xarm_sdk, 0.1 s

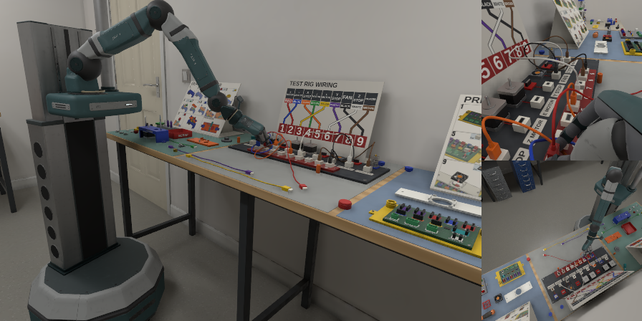R 653 331 53, 15 64 -75, 96 -29 -5, 1, tips 15 39 125, 15 65 126, 7 45 63. Base. Camera 1151 -693 297, -49 83 -27, 86 51 3
arm.set_servo_cartesian([652.5, 330.5, 52.8, -175.9, -41.1, 70.6])
arm.set_gripper_position(9)
arm.move_thumb(14.6, 39.1, 124.6)
arm.move_index(15.3, 65.3, 125.9)
arm.move_middle(6.9, 45.0, 62.5)
base.move(0.0, 0.0, 0.0)

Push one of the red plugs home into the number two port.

arm.set_servo_cartesian([651.4, 329.9, 47.6, -175.9, -41.0, 70.6])
arm.set_gripper_position(1)
arm.move_thumb(15.5, 49.0, 121.6)
arm.move_index(16.3, 54.3, 122.9)
arm.move_middle(6.9, 45.0, 63.0)
base.move(0.1, 0.0, 0.0)
